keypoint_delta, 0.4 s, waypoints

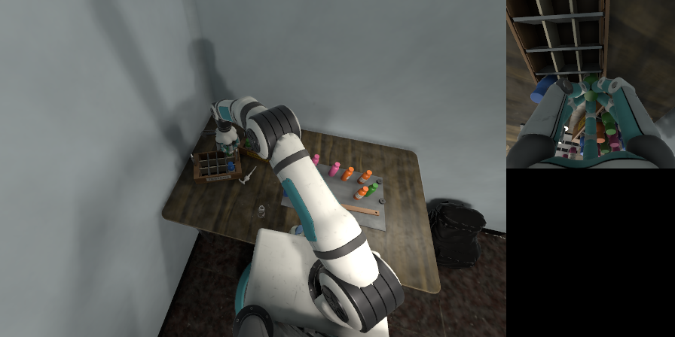R -120 817 608, 0 100 0, 74 0 67, 18, tips 0 -16 147, 16 -5 146, 10 15 147, -10 14 146, -16 -5 147. Base. Camera 923, 0 86 52, 100 0 0

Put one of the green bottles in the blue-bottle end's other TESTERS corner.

R500500500497500498504500504t500498500i503499501m500501500r499502500l497500500 B500500500
